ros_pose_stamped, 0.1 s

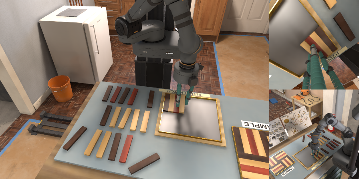R 376 182 40, 0 0 -100, -4 -100 0, 35. Base. Camera 1062 117 667, -75 -17 -64, -19 98 -4
pose: {position: {x: 0.3764, y: 0.1820, z: 0.0405}, orientation: {x: 1.000, y: -0.019, z: 0.001, w: 0.001}}
gripper: {position: 0.0354}
base: {forward: 0.0000, left: 0.0000, turn_left: 0.000}

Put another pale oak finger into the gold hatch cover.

pose: {position: {x: 0.3764, y: 0.1817, z: 0.0401}, orientation: {x: 1.000, y: -0.020, z: -0.001, w: 0.002}}
gripper: {position: 0.0459}
base: {forward: 0.0000, left: 0.0001, turn_left: 0.000}
